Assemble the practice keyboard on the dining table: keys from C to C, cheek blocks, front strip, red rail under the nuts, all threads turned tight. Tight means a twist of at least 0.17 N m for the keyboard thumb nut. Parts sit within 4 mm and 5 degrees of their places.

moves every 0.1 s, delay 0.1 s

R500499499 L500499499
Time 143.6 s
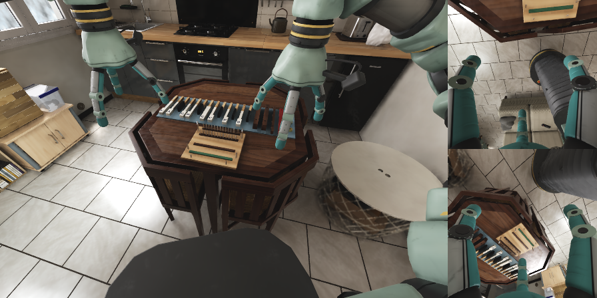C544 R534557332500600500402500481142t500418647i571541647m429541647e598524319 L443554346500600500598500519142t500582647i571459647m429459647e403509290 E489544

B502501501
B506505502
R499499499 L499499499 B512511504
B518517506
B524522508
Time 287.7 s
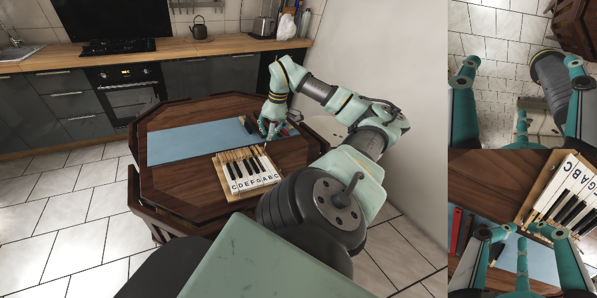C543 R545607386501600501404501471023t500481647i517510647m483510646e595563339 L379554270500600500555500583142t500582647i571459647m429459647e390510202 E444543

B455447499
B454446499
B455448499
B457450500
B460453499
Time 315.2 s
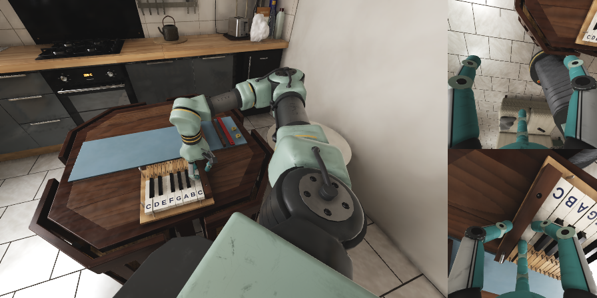C543 R478623353505600501404505471037t500472647i522513646m478513646e543552367 L378554270500600500555500583142t500582647i571459647m429459647e389510202 E444543

R477484480498500500500t500499500e472492504
R465490471497499500500t500505499i497498499m503498499e456494504
R458494465496499500500t500513496i489494494m511494494
R454499461495499500500t500505500i499499500m501499500
R453498460495500501500t500502499i496498499m504498499
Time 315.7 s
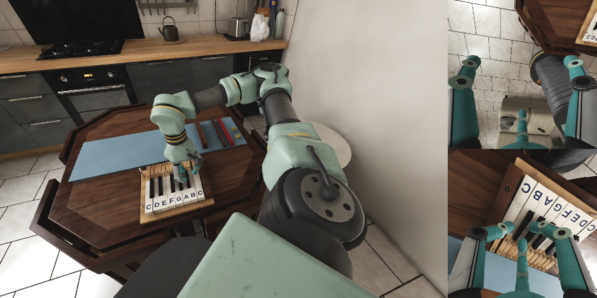C543 R467618344505600498405504470025t500478646i517510645m483510645e529549369 L378554270500600500555500583142t500582647i571459647m429459647e389510202 E444543

R454499460495500501500t500507497i489494495m511494495
R454498461495499501500t500499501i503502501m497502501
R454499461495499500500i506504503
R454499461496499500500m491505504
R459500465496499500500e452503484
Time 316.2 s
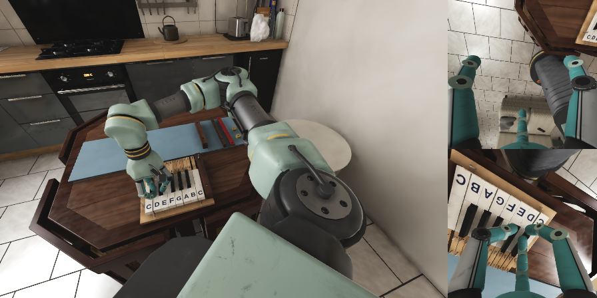C543 R446618326505599490405502469019t500480646i514509645m486509645e504551365 L378554270500600500555500583142t500582647i571459647m429459647e390510202 E444543

R466500471497500501500
R479504482498500501500
R490508490499500501500
R498508497
hold
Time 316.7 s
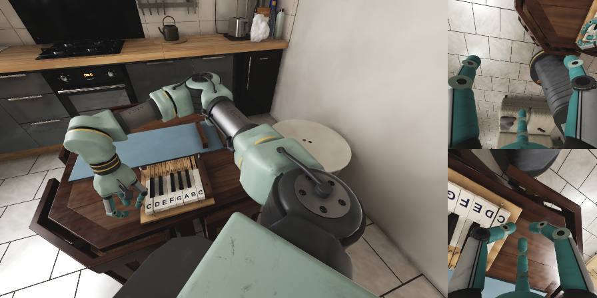C543 R432619315505599486405501468026t500479646i518511646m482511646e489553360 L379554270500600500555500583142t500582647i571459647m429459647e390510202 E444543

hold
hold
hold
R501504499
R501510499
R501515499
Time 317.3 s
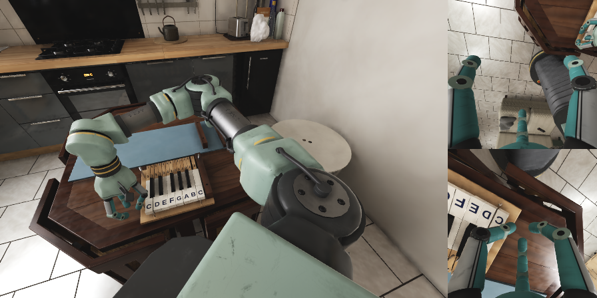C543 R432621315505599485405500468026t500479646i518511646m482511646e489554360 L379554270500600500555500583142t500582647i571459647m429459647e390510202 E444543

R501515499
R502509500
R503504500
R504500501
R504499500
